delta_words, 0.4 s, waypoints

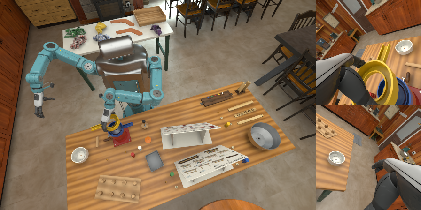R -796 895 492, 0 100 0, -18 0 -98, 96, tips 15 -27 114, 21 121 115, 4 122 116. L -343 908 386, 0 100 0, 30 0 95, 96, tips 15 19 119, 21 -113 121, 4 -110 123. Base. Camera 1233, -1 87 49, 100 2 0

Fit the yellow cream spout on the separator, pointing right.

R right 1t500500500i500500500m500500499 L right 2 down 20t499492502i499515505m501507501 B500500500
